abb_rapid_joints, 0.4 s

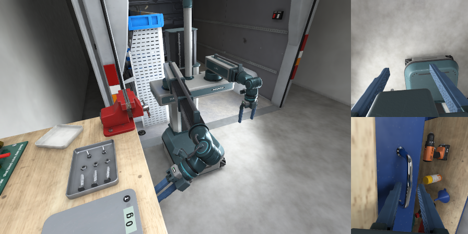R joints 10 191 191 -54 -82 -6, 818 -506 803, -1 -81 -58, 1 58 -81, 32. L joints 0 2 9 0 -90 0, 462 169 704, 0 0 -100, 0 -100 0, 80. Torso joints 453. Camera 1159 -522 1341, -79 26 -56, 35 94 -5
T_ROB_R: MoveAbsJ [10.5,191.0,191.0,-54.0,-82.1,-5.8], vmax, fine, tool0;
T_ROB_R: g_MoveTo 31.9;
T_ROB_L: MoveAbsJ [-0.1,2.3,8.6,0.0,-90.0,0.1], vmax, fine, tool0;
T_ROB_L: g_MoveTo 80.0;
Set_torso [453.4];

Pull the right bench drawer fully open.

T_ROB_R: MoveAbsJ [11.8,192.9,192.9,-51.4,-81.4,-7.0], vmax, fine, tool0;
